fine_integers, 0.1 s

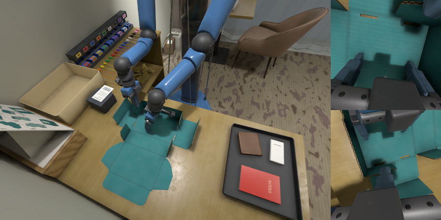R 523 -152 903, 22 19 -96, 97 -10 21, 0. L 560 -56 838, -1 -26 -97, -100 6 0, 93. Base. Camera 927 215 1543, -53 -26 -81, -34 94 -8
52307,-15168,90283,22708,21038,4689,0,55970,-5644,83786,20167,-21403,2653,9323,0,0,0

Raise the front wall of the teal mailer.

52564,-15207,90523,22738,21063,4590,0,55774,-5554,82667,20170,-21384,2616,9365,-14,-2,-2
